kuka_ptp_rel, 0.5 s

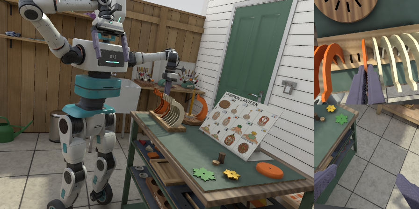R joints 153 51 -112 113 107 -90 66, 441 -252 401, 49 -9 -87, -17 -99 0, 128. L joints 116 57 -109 115 104 -87 116, 403 256 174, 0 0 -100, 87 -49 0, 5. Torso joints 402. Base. Camera 1191 -903 459, -57 78 -24, 77 61 16

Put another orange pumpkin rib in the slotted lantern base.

L: PTP_REL {A1 3.88, A2 -0.18, A3 3.51, A4 -2.37, A5 4.64, A6 -5.77, A7 -0.70}
L: GRIP(0.0)
